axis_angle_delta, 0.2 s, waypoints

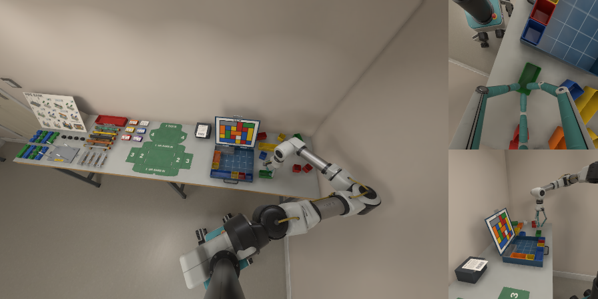R 271 -493 957, 0 0 -100, 78 -62 0, 18, tips 0 -15 200, 13 8 200, -13 8 199. Base. Head -25 60. Camera 35 -42 1985, 45 -21 -87, -43 -90 -1

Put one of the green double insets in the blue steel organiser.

position: -0.1 0.0 0.0; rotation: -0.08 -1.00 0.01 0.2; gripper: 1.8; thumb: 0.0 0.0 0.0; index: 0.0 0.0 0.0; middle: 0.0 0.0 0.0
base: -0.8 -0.5 4.2
